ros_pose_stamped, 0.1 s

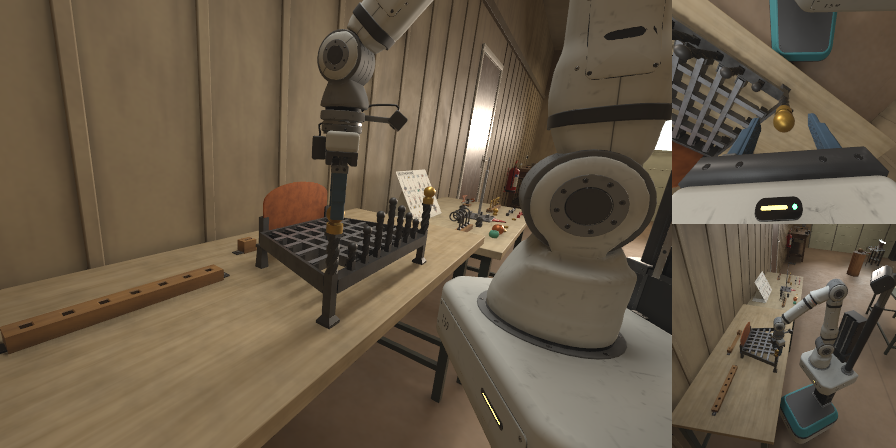R 350 -136 220, 0 0 -100, -7 100 0, 68. Base. Camera 339 382 329, 2 -97 -26, -100 -4 7
pose: {position: {x: 0.3498, y: -0.1362, z: 0.2203}, orientation: {x: -0.037, y: 0.999, z: -0.001, w: 0.000}}
gripper: {position: 0.0677}
base: {forward: 0.0000, left: 0.0000, turn_left: 0.000}

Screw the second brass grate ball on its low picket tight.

pose: {position: {x: 0.3498, y: -0.1361, z: 0.2602}, orientation: {x: -0.037, y: 0.999, z: -0.001, w: 0.000}}
gripper: {position: 0.0799}
base: {forward: 0.0000, left: -0.0001, turn_left: 0.000}
